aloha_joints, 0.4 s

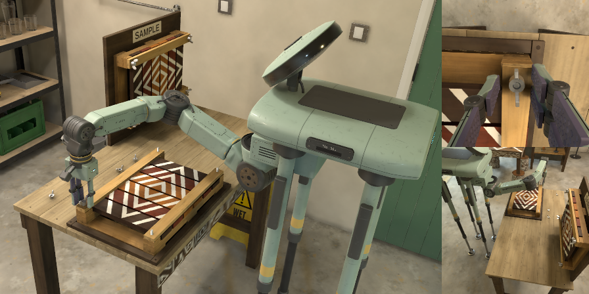R joints 10 109 -87 88 -71 93 -13, 666 326 97, 0 1 -100, 100 4 0, 35. Torso joints 590. Base. Camera -216 1241 1006, 37 -79 -49, -88 -46 7
[0.169, 1.907, -1.516, 1.534, -1.239, 1.626, -0.228, 0.30, 0.590, 0.000, 0.000, 0.000]

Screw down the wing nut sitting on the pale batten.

[0.128, 1.905, -1.528, 1.486, -1.243, 1.632, -0.237, 0.34, 0.590, 0.000, 0.000, 0.000]
